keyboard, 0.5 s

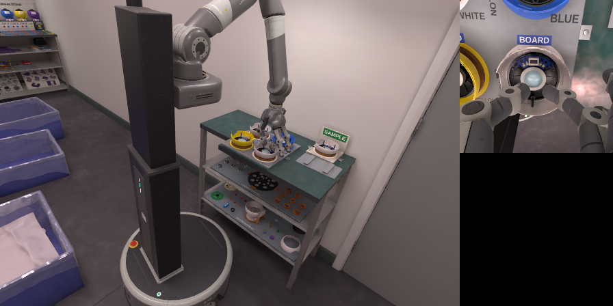R 238 588 1064, 0 100 0, 73 0 -68, 16, tips 0 -21 176, 30 97 176, 0 19 178, -30 97 175. Base. Camera 674, 5 53 85, 100 -9 0

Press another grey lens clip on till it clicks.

> a1 f16 w2 x1
